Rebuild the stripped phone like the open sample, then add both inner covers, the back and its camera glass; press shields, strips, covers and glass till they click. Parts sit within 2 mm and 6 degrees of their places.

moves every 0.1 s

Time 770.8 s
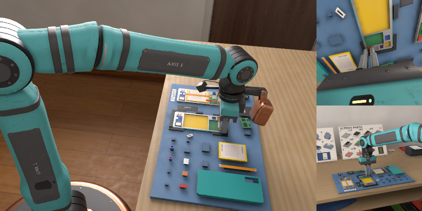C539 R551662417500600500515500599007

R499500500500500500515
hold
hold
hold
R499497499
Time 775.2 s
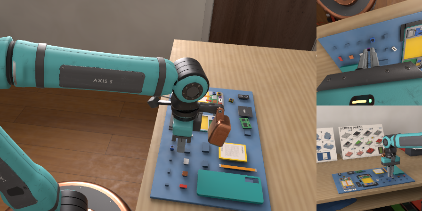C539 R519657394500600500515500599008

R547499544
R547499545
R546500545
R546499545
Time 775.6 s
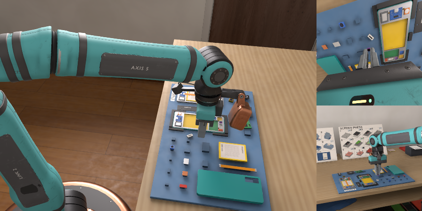C539 R535657409500600500515500599008

R545500544
R541502539
R533504532
R522505521
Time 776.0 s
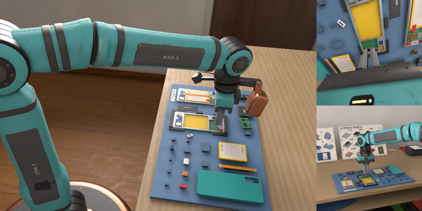C539 R549658423500600500515500599008

R512505513
R506503505
hold
R500500500
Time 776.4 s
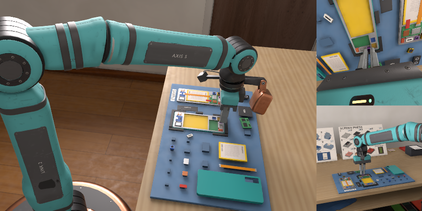C539 R553660426500600500515500599008

hold
hold
R499502499
R499505499
R499506499
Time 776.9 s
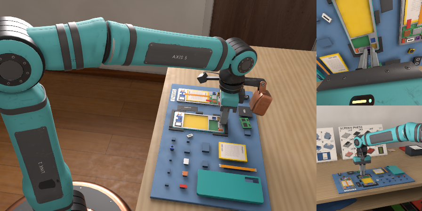C539 R553661426500600500515500599008

R499505499
hold
hold
hold
R499500500500500500514
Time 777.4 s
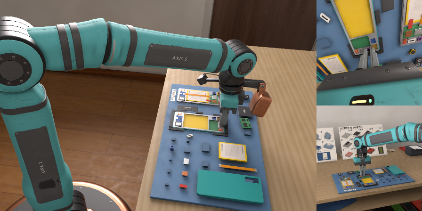C539 R553662426500600500515500599008

hold
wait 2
R499497499
R499492499
R495487497500497500500
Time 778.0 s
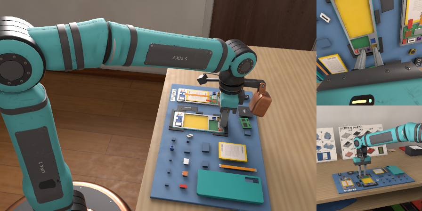C539 R553661426500600500515500599022

R488485493500492500500
R476487487500485500500
R464492480500477500500
R454495476500471500500
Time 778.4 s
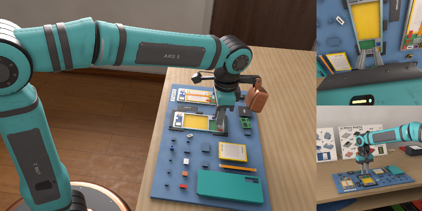C539 R548658424500600500504500600022

R450498473500468500500
R452500474500470500500
R459503478500474500500
R469505483500480500500
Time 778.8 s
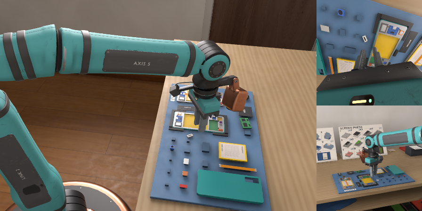C539 R531658414500600500466500594022

R480506489500487500500
R489505494500493500500
hold
hold
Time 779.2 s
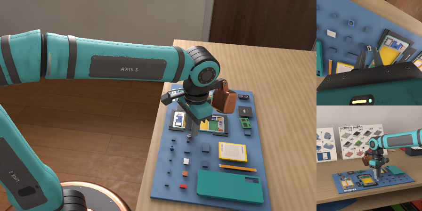C539 R526659412500600500455500589022

hold
R498502500
R498505500
R499506500
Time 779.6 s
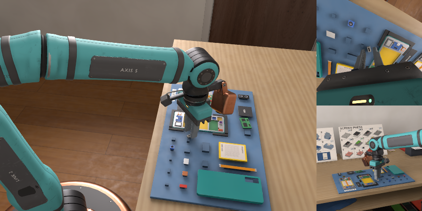C539 R525661412500600500455500589022

R499506500
R500505500
R499503500
hold
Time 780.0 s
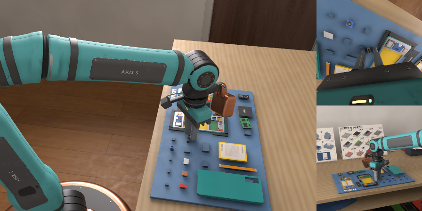C539 R526663412500600500455500589022

R499500500
hold
hold
R499499499500500500497
hold
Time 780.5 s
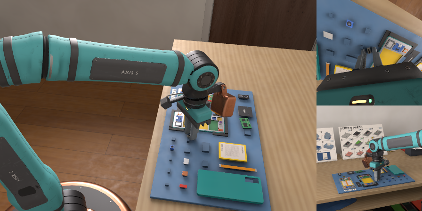C539 R526663412500600500455500589019

R499499500500500500497
R499499500
R499499500500500500497
hold
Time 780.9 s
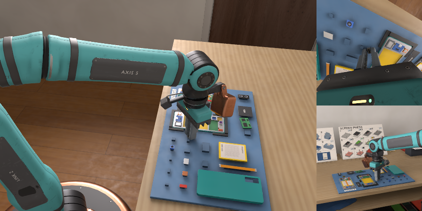C539 R525663412500600500455500589013

R499499500500500500497
hold
R499499500500500500497
hold
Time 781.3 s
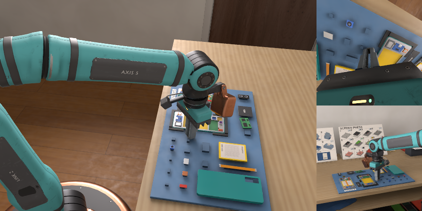C539 R525663412500600500455500589008

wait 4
R499494500
R501489500500498500500
R506484503500492500500
R514483506500484500500
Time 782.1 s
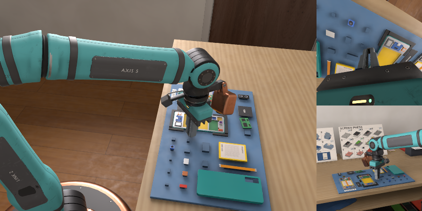C539 R526660412500600500452500588008

R526487511500471500500
R537493515500460500500
R544498518500452500500
R545499519500451500500
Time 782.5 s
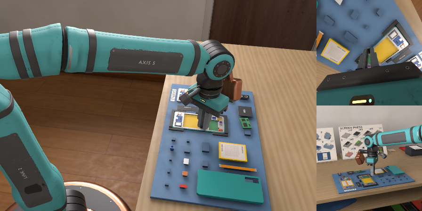C539 R537657416500600500421500562008

R540501517500456500500
R532504514501463500500
R521506509501475500500
R512506505501485499500
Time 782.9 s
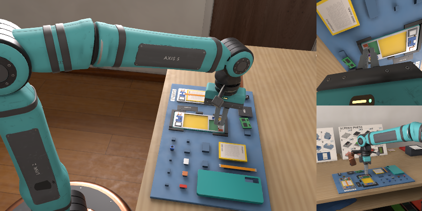C539 R549659421499600500402499521008

R505504502500493499500
hold
hold
hold
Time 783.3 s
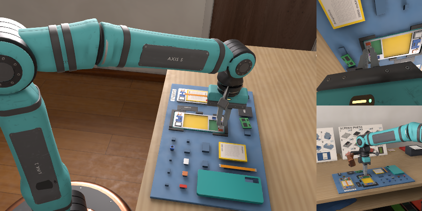C539 R551660422500600500401500514008

hold
R499502500
R499504500
R499506499
R499504499
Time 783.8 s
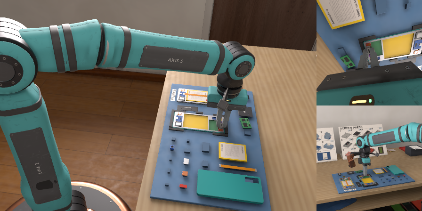C539 R551662422500600500401500515008

R499502499
hold
hold
R499500500500500500540
R499500500500500500540
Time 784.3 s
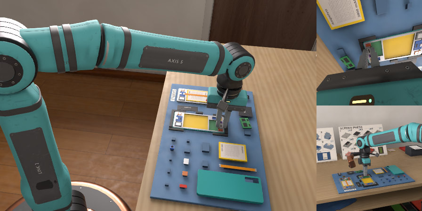C539 R551662422500600500401500515020

R500500500500500500540
R500500499500500500520
hold
hold
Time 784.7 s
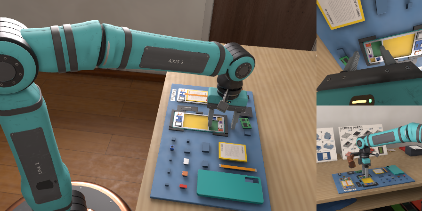C539 R551662422500600500401500515061

R499495500
R499490500
R501486500500504500500
R505485500500512500500
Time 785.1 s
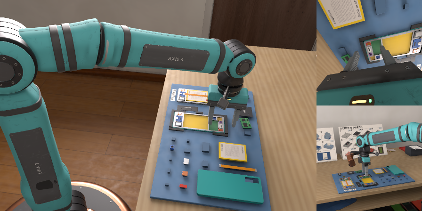C539 R551659422500600500401500517061

R512488501500525500500
R519493503500539500500
R524497503500550500500
R526499504500555500500
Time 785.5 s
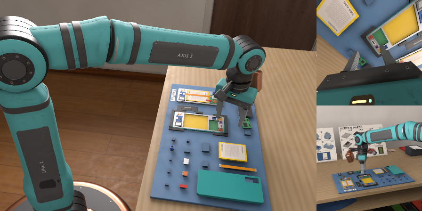C539 R558657423499600500419500558061

R527499503500556499500
R527498504500557499500
R525500503500553499500
R522503503500546500500
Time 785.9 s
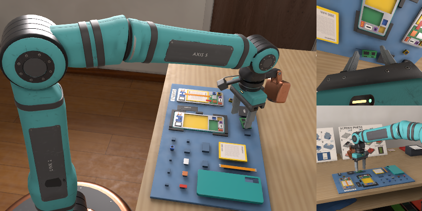C539 R567657424500600500470500595061

R516505502500534500500
R510506501500522500500
R505504500500512499500
hold
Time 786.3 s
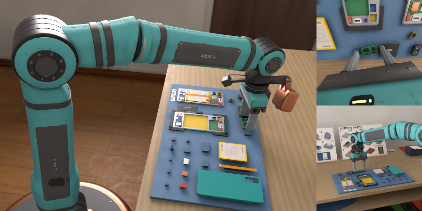C539 R571660425500600500496500600061

hold
R499499500500500500500
hold
hold
R499501499500500500497
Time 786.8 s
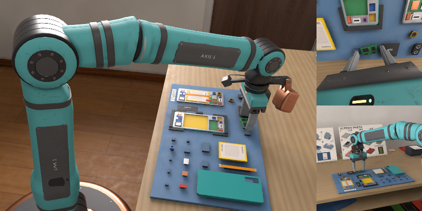C539 R571660425500600500496500600061

R499503499
R499503499
R499502499500500500497
R499501499
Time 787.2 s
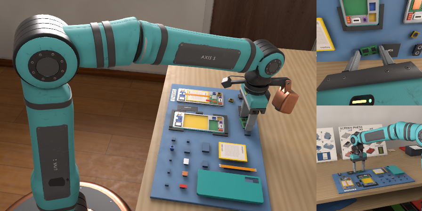C539 R571661425500600500497500600055

R499500500500500500497
hold
R499499500500500500497
hold
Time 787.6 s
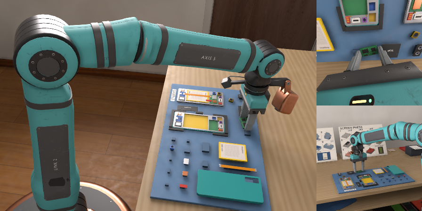C539 R571661425500600500497500600049

R499499499500500500497
hold
R499498499500500500497
R499496499
R499490499
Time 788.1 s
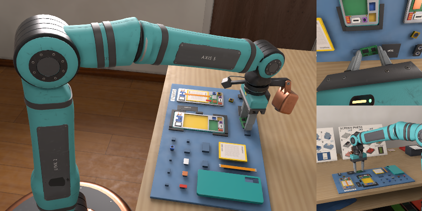C539 R571661425499600500497500600047

R497487499501494499500
R494486499501485499500
R489490499500469500500
R485494498500452500500
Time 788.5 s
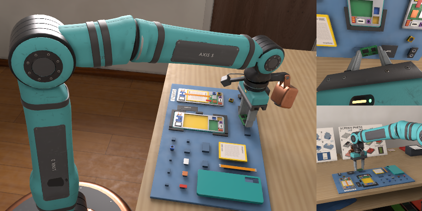C539 R569657425500600500481500598047

R481497498500439500500
R478498497500432500500
R477498498500430500500
R478499498500429500500
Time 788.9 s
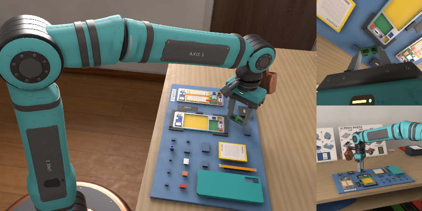C539 R563657424500600500420500560047

R478499497500430500500
R478499497500430500500
R478499497500430501500
R478499498500429501500
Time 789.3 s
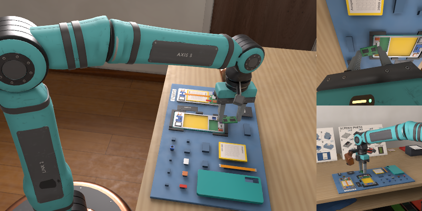C539 R556657424500600500402500482047

R478499498500429501500
R478498498500429500500
R479500498500434500500
R482503498500443500500
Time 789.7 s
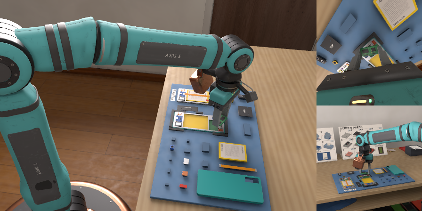C539 R549657423500600500438500421047

R486506498500457501500
R491507499500472501500
R495505499500485500500
R497503500
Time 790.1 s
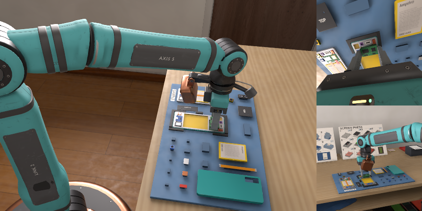C539 R545660423500600500484500401047

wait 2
R499499499
hold
R499500499
R499502499
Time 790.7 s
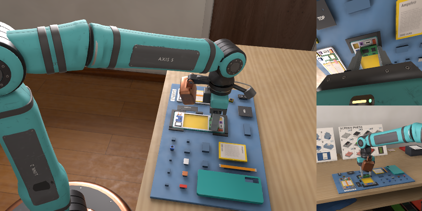C539 R545660423500600500485500401047

R499505499
R499506500
R499504500
R499502500
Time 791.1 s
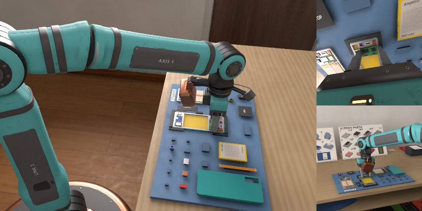C539 R545662423500600500485500401047

hold
hold
R500500499500500500530
hold
hold
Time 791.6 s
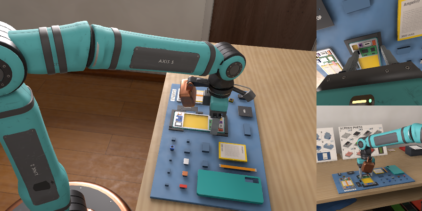C539 R545662423500600500485500401077

hold
R499499500
R499495500
R499490500500501500500
R500485497500509500500
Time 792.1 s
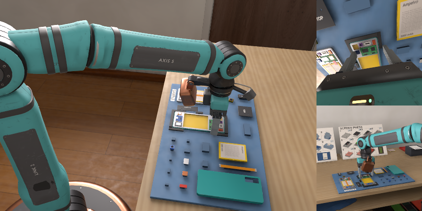C539 R545661423500600500485500401077

R500484493500521500500
R502488487500538500500
R502493483500552500500
R503497481500561500500
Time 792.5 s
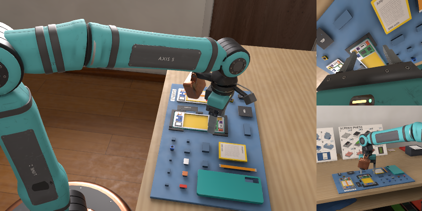C539 R546657419500600500443500418077

R503498480500564500500
R504498479500565500500
R504499479500566500500
R504499479500566500500
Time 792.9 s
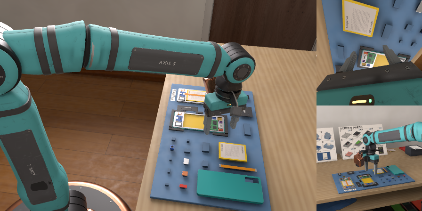C539 R547657413499600500405500470077

R503499479499566500500
R503499479499565500500
R503499479499565499500
R503499479500565499500
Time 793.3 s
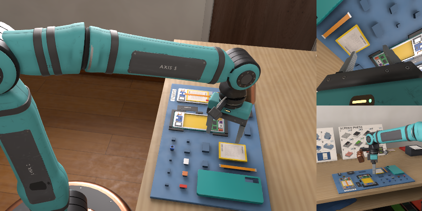C539 R549657406499600500411499545077

R503498479500566499500
R503498479500566500500
R504499480499564500500
R503502482499557500500
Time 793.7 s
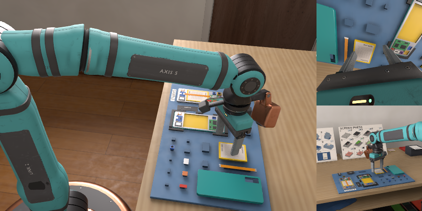C539 R550657399500600501467499594077

R503504486499547500500
R501505490500532500500
R500505494500520500500
hold
